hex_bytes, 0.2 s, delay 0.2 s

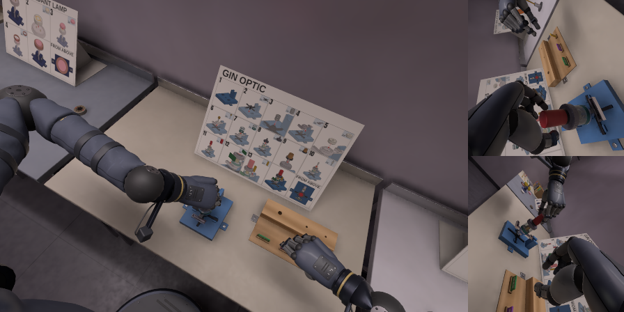R 217 616 144, -15 87 47, -74 -41 53, 13, tips 15 27 125, 15 67 125, 6 43 74, -10 40 66, -22 39 59. L -8 607 281, 9 86 51, -98 -2 21, 24, tips 15 -20 124, 15 -75 125, 6 -44 72, -9 -41 63, -22 -40 56. Camera 1647, 10 82 57, 99 -12 0

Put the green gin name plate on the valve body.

7FD82181881E7E07D7C837FF79A8008018668008008008008008008008008008007FF8027B0800800800B5E7FE8288008017E68018008008008008008007FD801812
